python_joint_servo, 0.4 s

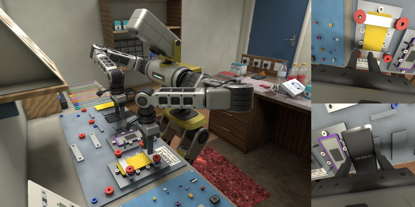R joints 113 21 -104 116 -73 76 -88, 332 -30 960, -1 -1 -100, -3 -100 1, 69. L joints 126 71 -122 121 -79 87 -139, 360 301 965, 1 0 -100, -11 -99 -1, 27. Torso joints 374. Base. Camera 648 832 1425, -48 -77 -42, -84 54 -3
right.servo_j([1.968, 0.360, -1.823, 2.018, -1.268, 1.331, -1.537])
right.gripper.move(0.069)
left.servo_j([2.202, 1.235, -2.124, 2.119, -1.387, 1.510, -2.432])
left.gripper.move(0.027)
torso.move(0.374)
base.move(0.000, 0.000, 0.000)

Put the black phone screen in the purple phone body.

right.servo_j([1.897, 0.033, -1.815, 1.758, -1.280, 1.294, -1.468])
right.gripper.move(0.064)
